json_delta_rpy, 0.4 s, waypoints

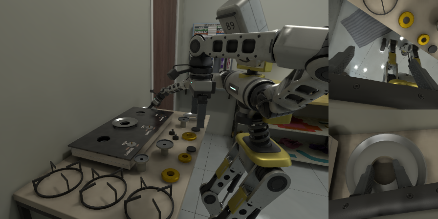R 556 -639 32, 66 -7 -74, -11 -99 0, 38. L 309 260 315, 0 0 -100, 0 -100 0, 110. Base. Camera 407 796 517, 1 -95 -32, -100 -2 2

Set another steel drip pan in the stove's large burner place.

{"right": {"position": {"x": 6.3, "y": 24.7, "z": 78.9}, "rotation": {"roll": -0.1, "pitch": 0.0, "yaw": 0.7}, "grip": 0.42}, "left": {"position": {"x": -0.5, "y": 0.3, "z": 0.1}}, "base": {"forward": -0.1, "left": 0.0, "turn_left": 0.0}}
